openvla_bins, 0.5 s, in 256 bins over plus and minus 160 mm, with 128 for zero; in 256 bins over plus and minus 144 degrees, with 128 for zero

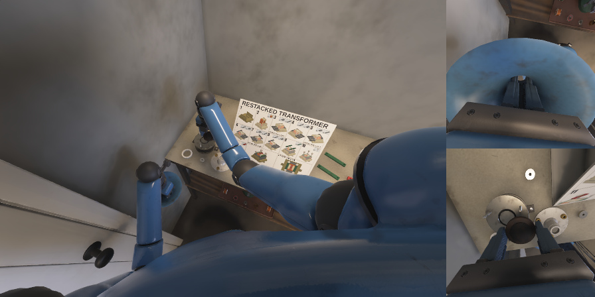R -71 -68 843, -1 53 85, 92 33 -20, 57. L -249 201 757, 0 54 84, 92 34 -22, 13. Base. Head -17 57. Camera 798, 0 -54 -84

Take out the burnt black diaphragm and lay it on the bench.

205 182 106 133 126 129 148 128 128 128 128 128 128 49 128 128 128 128 128
